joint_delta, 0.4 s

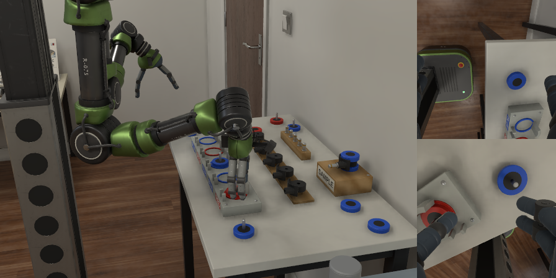R joints 26 -11 123 42 -106 105, 381 -286 948, 1 0 -100, -44 -90 -1, 65, tips 0 -41 146, 12 41 146, -12 41 147. L joints 74 -17 134 48 -100 117, 251 449 994, 14 -1 -99, 99 -9 14, 126, tips 0 75 145, 12 -74 147, -12 -74 147. Torso joints 712. Base. Camera 107 -1292 1510, 18 91 -39, 98 -20 -3

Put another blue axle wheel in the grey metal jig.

R581500440486547467501i500500500m500500500 B500500500
